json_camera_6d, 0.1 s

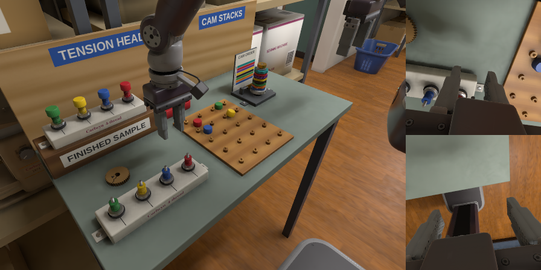R 421 -252 715, 0 78 62, 74 -42 53, 94. L -76 -15 600, -1 79 61, 74 -41 53, 37. Base. Camera 454, 1 -78 -62
{"right": {"position": [0.421, -0.252, 0.715], "rotation": [-0.675, -0.460, 0.577, 0.738, -0.416, 0.532], "gripper": 0.094}, "left": {"position": [-0.076, -0.015, 0.600], "rotation": [-0.668, -0.461, 0.584, 0.744, -0.405, 0.531], "gripper": 0.037}, "base": [0.000, 0.000, 0.000]}

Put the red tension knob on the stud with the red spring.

{"right": {"position": [0.421, -0.252, 0.715], "rotation": [-0.675, -0.460, 0.577, 0.738, -0.414, 0.533], "gripper": 0.094}, "left": {"position": [-0.052, -0.040, 0.647], "rotation": [-0.667, -0.464, 0.583, 0.745, -0.410, 0.526], "gripper": 0.037}, "base": [0.000, 0.000, 0.000]}
